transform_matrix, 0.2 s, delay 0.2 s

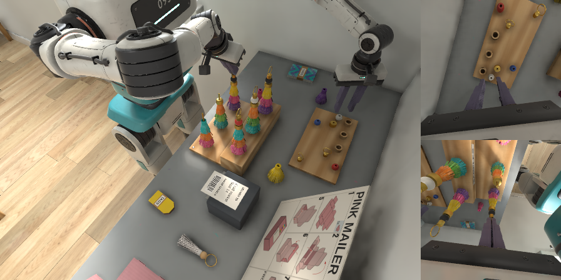R 257 135 198, 0 50 -87, -100 0 0, 1. L 609 266 72, 0 0 -100, -87 -50 0, 33. Base. Camera 610 -468 773, -37 46 -81, 84 54 -8
right matrix: -0.002 -1.000 -0.002 0.257 -0.866 0.000 0.500 0.135 -0.500 0.003 -0.866 0.198; gripper: 0.001
left matrix: 0.500 -0.866 0.000 0.609 -0.866 -0.500 0.003 0.266 -0.003 -0.001 -1.000 0.072; gripper: 0.033
base: 0.000 0.000 0.000

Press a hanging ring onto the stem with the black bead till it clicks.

right matrix: -0.002 -1.000 -0.002 0.257 -0.865 0.000 0.501 0.135 -0.501 0.003 -0.865 0.196; gripper: 0.000
left matrix: 0.500 -0.866 0.000 0.609 -0.866 -0.500 0.003 0.266 -0.003 -0.001 -1.000 0.056
